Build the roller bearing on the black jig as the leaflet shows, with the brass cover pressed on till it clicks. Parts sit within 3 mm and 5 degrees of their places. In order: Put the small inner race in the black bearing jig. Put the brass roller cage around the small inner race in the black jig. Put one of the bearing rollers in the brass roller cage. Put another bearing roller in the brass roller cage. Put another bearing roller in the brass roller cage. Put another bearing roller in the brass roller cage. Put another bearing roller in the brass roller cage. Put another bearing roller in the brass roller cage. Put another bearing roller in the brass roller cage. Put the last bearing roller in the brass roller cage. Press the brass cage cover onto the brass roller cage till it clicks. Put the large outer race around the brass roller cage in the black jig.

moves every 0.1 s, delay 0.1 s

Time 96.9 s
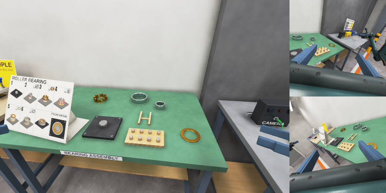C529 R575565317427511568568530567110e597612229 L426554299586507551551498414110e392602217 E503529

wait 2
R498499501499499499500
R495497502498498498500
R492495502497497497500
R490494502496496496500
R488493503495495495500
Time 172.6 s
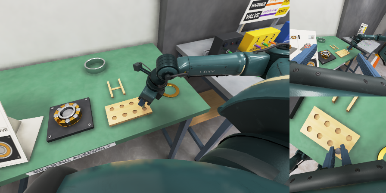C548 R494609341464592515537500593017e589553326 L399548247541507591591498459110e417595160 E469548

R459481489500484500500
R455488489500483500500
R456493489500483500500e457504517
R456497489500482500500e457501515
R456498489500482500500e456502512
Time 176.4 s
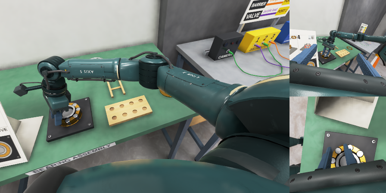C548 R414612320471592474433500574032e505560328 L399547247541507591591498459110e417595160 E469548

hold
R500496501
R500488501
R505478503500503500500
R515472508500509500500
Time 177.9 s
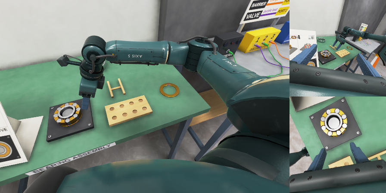C548 R445599335461592497490499599071e541555340 L399547247541507591591498459110e417595160 E469548

R533502517500519500500
R533502516500518500500
R534503516500518500500
R534503516500519500500
R533503516500519500500
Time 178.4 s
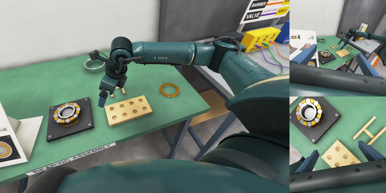C548 R463601344461592511525499597110e559555339 L399547247541507591591498459110e417595160 E469548

R533502516500519499500
R534502517500519500500
R534503517500519500500
R534503516500519500500
R534502516500519500500
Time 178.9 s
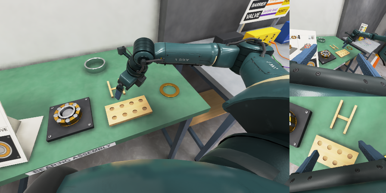C548 R481602353468592524558499581110e574554335 L399547247541507591591498459110e417595160 E469548

R535502516500519500500
R535502515500519500500e520492490
R534503515500519500500e519492490
R534504516500519500500e517494490
R535505516500519500500
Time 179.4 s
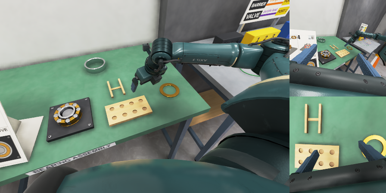C548 R500603362478591534584500555110e586551329 L399547247541507591591498459110e417595160 E469548

R536506515500519500500
R535507515500519500500
R535509516500519499500
R534516515500518499500
R533524514500518500500
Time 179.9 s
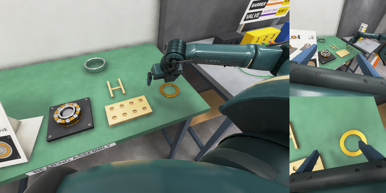C548 R519607370491591539598500522110e595549323 L399547247541507591591498459110e417595160 E469548

R526526510500514500500
R514523505500507500500
R504516501501502500500
R500508500
R500502500500500500500
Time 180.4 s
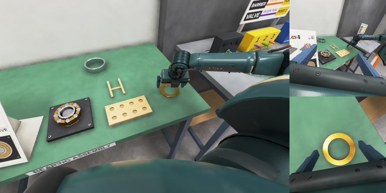C548 R530619375500591541600500501110e597551321 L399547247541507591591498459110e417595160 E469548

hold
hold
R500504501
R500508502
R500510501
R500509501
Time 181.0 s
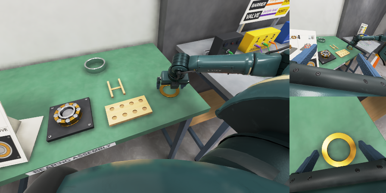C548 R530621375500591541600500501110e596551321 L399547247541507591591498459110e417595160 E469548

R500505500
hold
hold
R500501500
R499501500500500500480
hold
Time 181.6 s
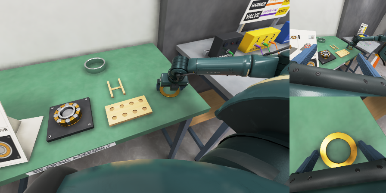C548 R530624375499591541600500501110e596552322 L399547247541507591591498459110e417595160 E469548

hold
hold
R501500500
R501494500
R500485500
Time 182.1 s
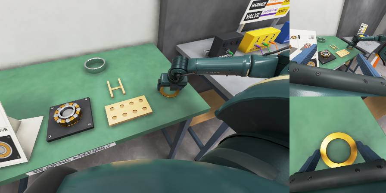C548 R530623375499591541600500501099e596552322 L399547247541507591591498459110e417595160 E469548

R499470501
R500459501
R500455500
R499457500
R500467500
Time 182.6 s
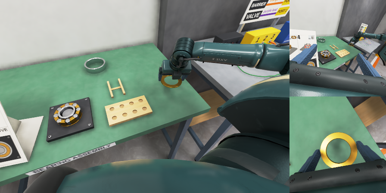C548 R530605375499591541600500501099e598548320 L399547247541507591591498459110e417595160 E469548

R500479500
R500490501
hold
hold
hold
hold
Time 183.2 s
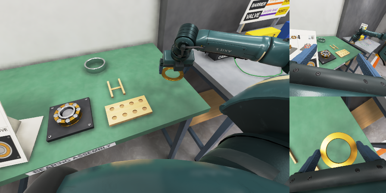C548 R530597376499591541600500501099e598546320 L399547247541507591591498459110e417595160 E469548

hold
R499500499
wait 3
B502500504
B508500517
B515501534
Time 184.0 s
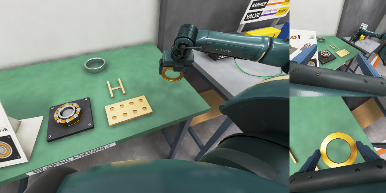C548 R530597375499591541600500502099e598546321 L399547247541507591591498459110e417595160 E468548

B521502549
R499500501 B526503559
B528503564
B528502564
B525502558
